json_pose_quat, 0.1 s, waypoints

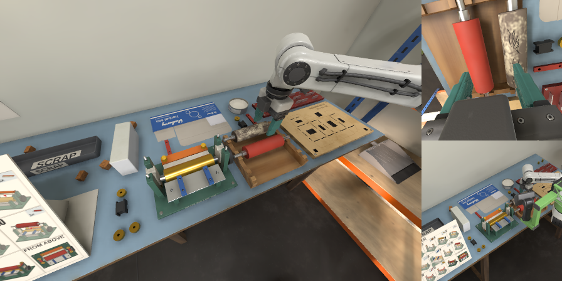R 762 -166 128, 1 0 -100, 100 -4 1, 66. Base. Head -25 50. Camera 512 162 474, 58 -27 -76, -43 -91 0
{"arm": {"position": [0.762, -0.166, 0.128], "rotation": [0.004, 0.723, 0.691, 0.002], "gripper": 0.066}, "base": [0.000, 0.000, 0.000], "head": [-0.439, 0.870]}

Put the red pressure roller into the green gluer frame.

{"arm": {"position": [0.729, -0.164, 0.124], "rotation": [0.002, 0.720, 0.694, 0.001]}, "head": [-0.434, 0.871]}
